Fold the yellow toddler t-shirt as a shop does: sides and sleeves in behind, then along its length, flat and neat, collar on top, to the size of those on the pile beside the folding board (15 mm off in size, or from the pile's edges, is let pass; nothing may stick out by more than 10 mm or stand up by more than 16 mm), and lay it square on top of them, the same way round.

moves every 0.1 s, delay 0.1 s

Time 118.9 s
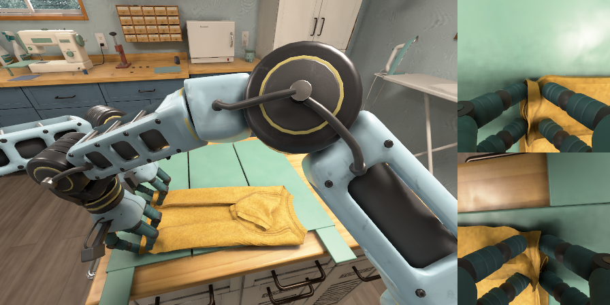C537 R459595299519598502403519487008t518487630i519512629m481512629r481489630e522518292 L456595327516599502598483513011t518514630i519487629m481487629r481512629e406534262

R502499499501500499500r500503499 Lt500498500i500502500m500503500r500497500
Rt500502500i500498500m500498500 L501499500t500498500i500503500
Ri500499500m500499500r500501500 Lm500502500
R501500499500500500500t500500501i500501500m500500501 Lt500497499m500502499r500497499
Ri500502501r500499501 Li500503499m500503499
Rm500501500 Lt500498500i500501500m500501500r500499500
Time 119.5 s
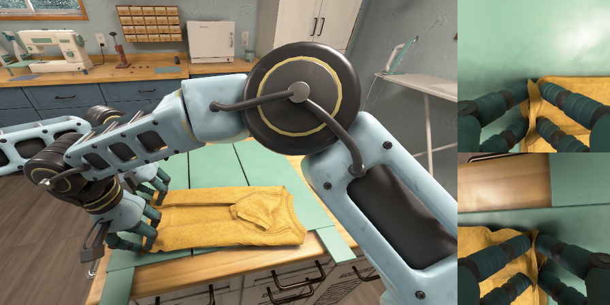C537 R459595299520598503403521487004t518489630i519510629m481510630r481490630e521518292 L456595327517598502598483513006t518512630i519490630m481490629r481509630e406534262

Lt500500501i500499500m500500501r500501500
Rt500502499i500499500m500498499r500502499 Lt500499500i500501500m500501500r500499500
Rt500506497i500492497m500492497r500508497 Lt500495498i500507497m500508497r500493497
Rt500510496i500486494m500486494r500514494 Lt500490496i500514494m500514494r500486494
Rt500510495i500484492m500484492r500516492 Lt500490496i500515493m500515493r500485493
R501499500t500509496m500485493 Lt500491496m500515493r500485493
R502497500500500503500 L502497499500500502500
R503495500499500505500 L503495499500500504500
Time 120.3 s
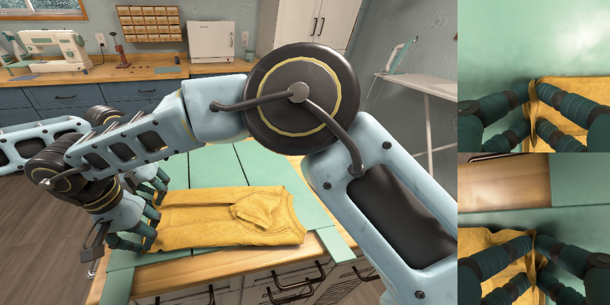C537 R459595299520598503403520487000t518492629i519508629m481508629r481491629e521518292 L456595327517599502598483513000t518509629i519493629m481491629r481508629e406534262

R505493500499500507500 L504492499500500506500
R506492499499500507500e515488502 L506491499499500506500
R506491499499500507500 L506491500499500506500
R506491499499500508500 L507491500499500506500
R507491500499500508500 L507491500500500506500
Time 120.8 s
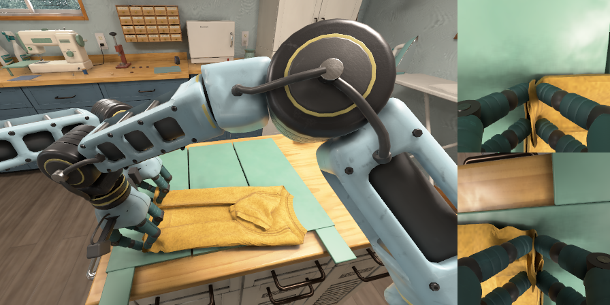C537 R460592299511599501402512487000t518492629i519508629m481508629r481491629e526514293 L457592327510599501599490513000t518509629i519493629m481491629r481508629e409532263

R508490500499500508500 L508491500500500507500
R509491500499500508500 L508490499499500508500
R509491499499500509500e522490502 L509490499499500509500
R510491499499500509500 L510490499499500509500
R510490499499500510500 L511491500499500510500
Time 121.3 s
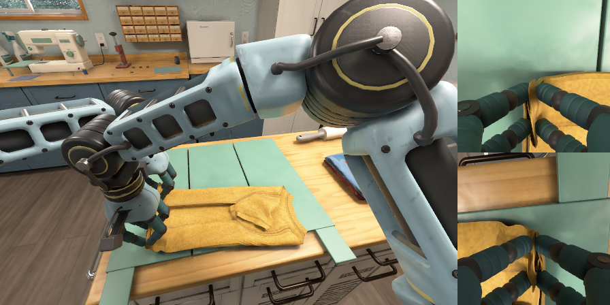C537 R463589299500600500401500487000t518492629i519508629m481508629r481492629e535510294 L460589327500600500599500513000t518509629i519493629m481491629r481508629e414529265

R511490500499500510500 L512490500499500510500r500485493
R512490500499500510500e527490500 L513490500499500510500
R513490501499500510500e527489498 L514490500499500510500
R514490500498500510500e528490497 L515491500499500510500i500514494
R514490500498500510500 L515491500499500510500
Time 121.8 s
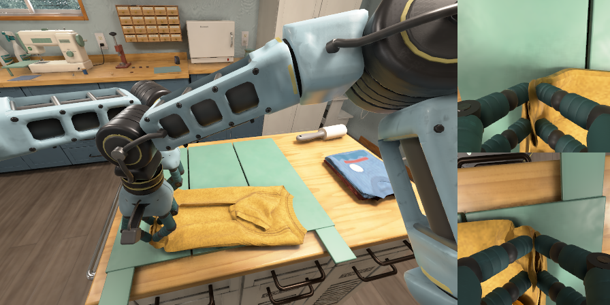C537 R467585300486599498402486487000t518492629i519508629m481508629r481492629e545505295 L464585328486599498598514513000t518508629i519493629m481491629r481508629e423526269

R514491500499500509500 L515491501499500510500
R510494500499500506500 L511493500i500514493
R506496499
R502498499
hold
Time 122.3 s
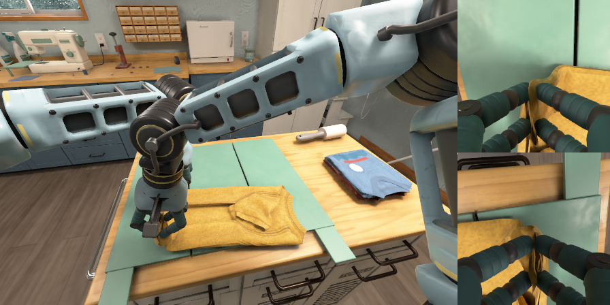C537 R471583300477597496404476487000t518493629i519508629m481508629r481492629e555503294 L468582328476597496596524513000t518509629i519493629m481491629r481508629e431524271

hold
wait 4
R499500499
hold
hold
R500499499501500501500
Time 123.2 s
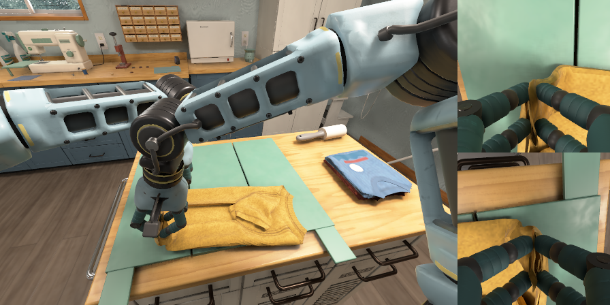C537 R470583300477597496404476487000t518493629i519508629m481508629r481492629e555503295 L468582328476597496596524513000t518509629i519493629m481491629r481508629e432524271

hold
hold
R500500499500500500500
R500500499 B499497500
B497489500
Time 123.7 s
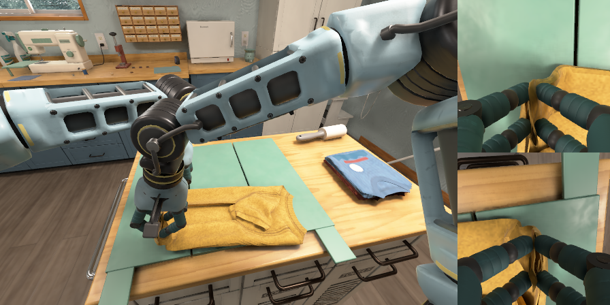C537 R470583300476597497404476487000t518493629i519508629m481508629r481492629e555503294 L468582328476597496596524513000t518509629i519493629m481491629r481508629e432524271

L501499499 B494476500
B492464499
B489454499
B487447499
B486442499
